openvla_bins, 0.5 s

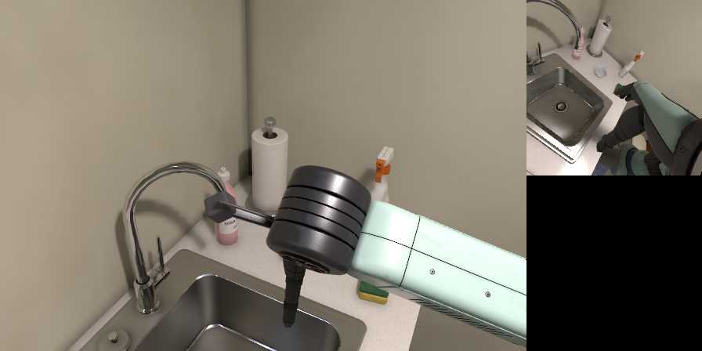R 50 145 572, -8 82 57, 30 -52 80, 96, tips 15 -12 123, 21 106 124, 4 106 125, -13 107 122, -28 104 102. Camera 1695, 0 -83 -56

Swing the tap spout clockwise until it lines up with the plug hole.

90 62 187 139 58 117 255 128 128 128 128 128 128 128 128 128 128 128 128 128 128 128
